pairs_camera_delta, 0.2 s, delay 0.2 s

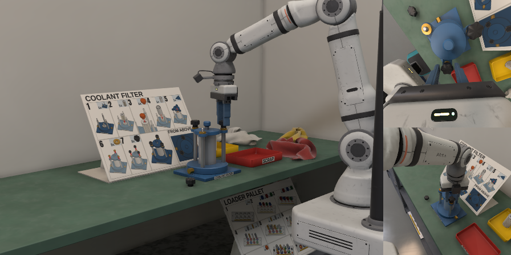R 104 -20 1582, 1 99 15, -36 -14 92, 36. Camera 401, -1 -99 -16

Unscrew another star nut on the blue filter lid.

position x=+0 y=+0 z=+0 rotation rx=+0.1 ry=+2.7 rz=+0.5 grip=-16
